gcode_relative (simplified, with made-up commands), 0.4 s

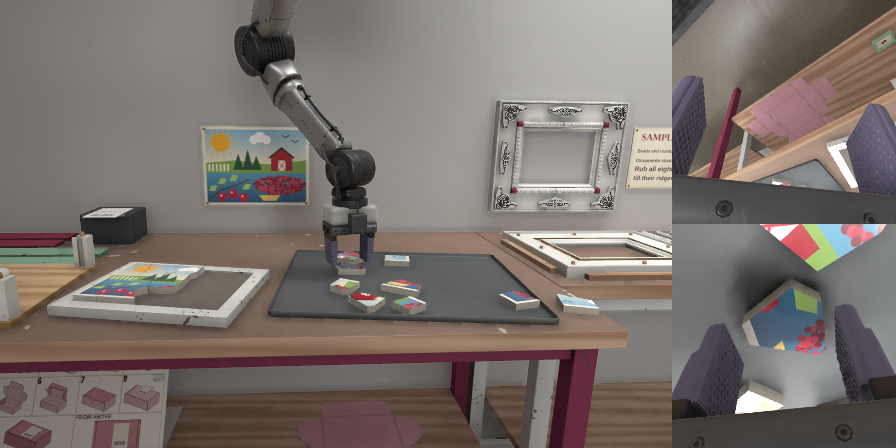R -95 -289 38, 0 0 -100, -92 39 0, 62. L 525 -64 276, 0 0 -100, 0 -100 0, 94. Base. Camera 530 309 292, -68 -70 -21, -71 70 1

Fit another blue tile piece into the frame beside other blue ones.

T1 G91 G1 X0.2 Y-1.2 Z-11.5 A0.1 B-0.3 C0.4 S61.8
